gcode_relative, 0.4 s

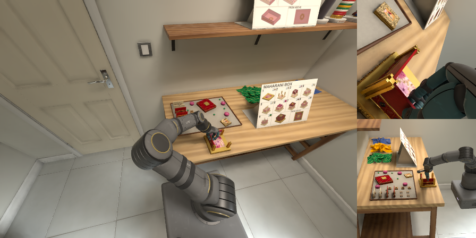R 352 -142 68, -15 -3 -99, -5 -100 4, 2, tips 12 30 104, 17 44 106, 3 45 105. Base. Camera 16 141 681, 65 -15 -75, -23 -97 0

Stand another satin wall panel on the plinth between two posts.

G91 G1 X19.5 Y8.3 Z26.5 A0.0 B-0.8 C6.9 S17.3
M100 (thumb) 0.3 -8.1 0.3
M100 (index) 0.0 9.9 -0.2
M100 (middle) 0.0 9.0 0.1
